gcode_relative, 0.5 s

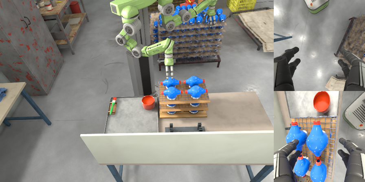R 434 -159 323, 24 -23 -94, -67 66 -33, 110, tips 18 -64 146, 18 62 147, -18 62 147, -18 -64 147. L 263 645 372, 1 -1 -100, -87 50 -1, 111, tips 18 64 147, 18 -64 146, -18 -64 147, -18 64 147. Base. Camera 1197 -1039 1396, -56 39 -73, 67 73 -12

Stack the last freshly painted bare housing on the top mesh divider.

T1 G91 G1 X-53.8 Y-4.5 Z16.2 A0.0 B0.0 C0.0 S112.3
T2 G91 G1 X-0.3 Y-0.3 Z0.2 A0.0 B0.0 C0.0 S111.7
